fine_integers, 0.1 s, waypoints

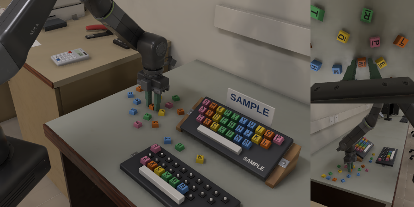R 565 -274 16, 0 0 -100, -40 -92 0, 29. Base. Camera -381 -640 654, 79 30 -53, 35 -94 0
56491,-27438,1559,-30733,6330,57,2911,0,0,0

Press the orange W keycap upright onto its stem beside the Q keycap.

56478,-27417,1538,-30755,6247,105,33,-40,-10,-1
